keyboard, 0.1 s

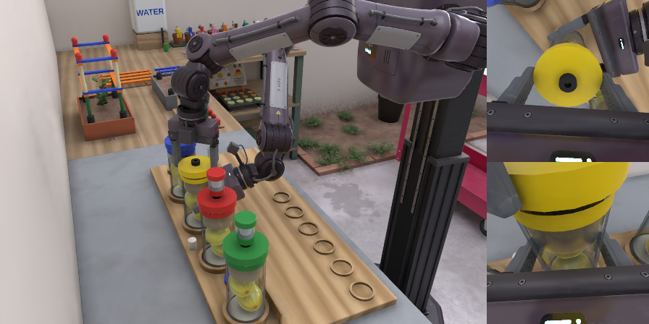R -126 627 912, -91 37 -19, -20 0 98, 76. L -120 525 913, 0 100 0, 95 0 -33, 86. Base. Camera 727, 0 49 87, 100 1 0

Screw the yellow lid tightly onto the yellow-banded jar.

R> x16 L> x12
